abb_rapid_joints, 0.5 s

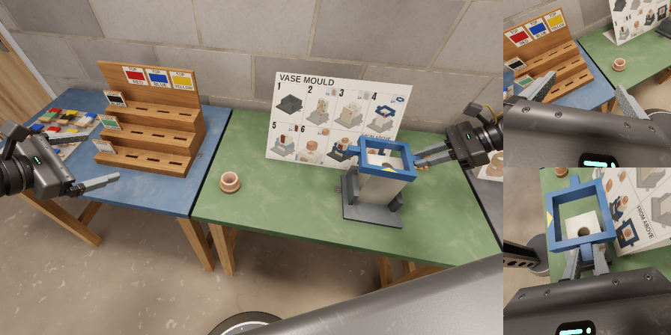R joints 114 93 -119 91 -63 37 -147, 408 -553 190, 32 60 -73, 88 -47 0, 21. L joints 48 59 -34 129 -57 -15 -111, 530 225 278, 60 -62 -51, -80 -48 -36, 110. Torso joints 740. Base. Camera 124 -19 651, 61 -15 -77, -24 -97 0
T_ROB_R: MoveAbsJ [113.8,93.2,-118.7,90.8,-63.0,36.7,-146.5], vmax, fine, tool0;
T_ROB_R: g_MoveTo 21.5;
T_ROB_L: MoveAbsJ [47.6,59.5,-34.1,129.4,-56.7,-15.2,-111.3], vmax, fine, tool0;
T_ROB_L: g_MoveTo 110.0;
Set_torso [740.4];
Set_base [0.0,0.0,0.0];

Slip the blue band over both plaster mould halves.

T_ROB_R: MoveAbsJ [111.2,91.3,-119.4,84.0,-65.3,41.1,-155.4], vmax, fine, tool0;
T_ROB_R: g_MoveTo 0.3;
